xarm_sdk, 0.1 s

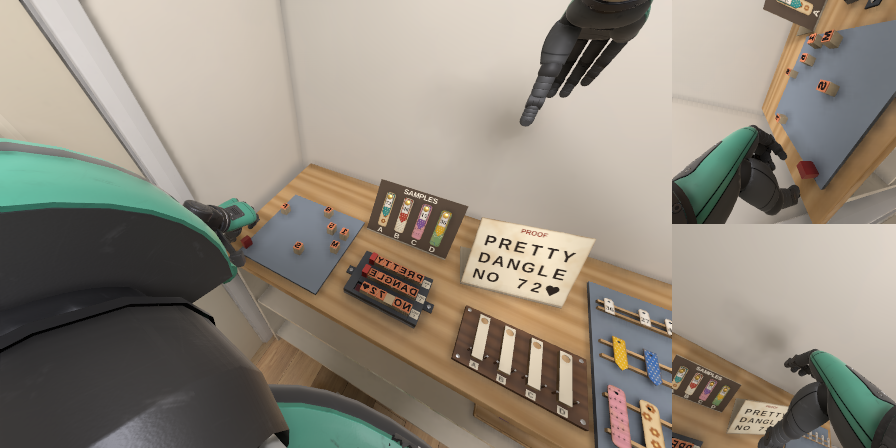R 553 52 1225, 0 0 -100, 100 0 0, 96, tips 15 -12 123, 21 106 124, 4 106 125, -13 107 122, -28 104 102. L 279 525 873, 2 46 -89, -100 3 -1, 25, tips 15 -19 124, 16 -74 126, 7 -43 74, -10 -40 66, -22 -39 59. Base. Head 37 46. Camera 84 49 1388, 52 42 -74, 60 -80 -3
right.set_servo_cartesian([552.7, 52.2, 1224.7, -179.9, 0.0, 90.1])
right.set_gripper_position(850)
right.move_thumb(15.0, -12.0, 123.1)
right.move_index(21.1, 105.6, 124.2)
right.move_middle(4.0, 106.3, 125.3)
right.move_ring(-12.5, 106.7, 121.6)
right.move_little(-28.1, 104.4, 102.2)
left.set_servo_cartesian([279.0, 525.1, 873.1, -179.6, 27.3, -91.7])
left.set_gripper_position(220)
left.move_thumb(15.2, -19.1, 124.1)
left.move_index(15.5, -74.3, 125.5)
left.move_middle(6.6, -43.5, 74.0)
left.move_ring(-9.9, -39.9, 65.8)
left.move_little(-21.6, -39.2, 59.1)
base.move(0.0, 0.0, 0.0)
head.move(37.2, 45.9)

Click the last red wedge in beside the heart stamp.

right.set_servo_cartesian([552.3, 51.8, 1224.7, -179.9, 0.0, 90.1])
left.set_servo_cartesian([280.7, 524.2, 869.7, -179.5, 27.5, -91.9])
left.set_gripper_position(218)
left.move_thumb(15.1, -18.5, 124.1)
left.move_middle(6.6, -43.9, 73.4)
left.move_little(-21.5, -39.3, 58.9)
base.move(0.2, 0.0, 0.0)
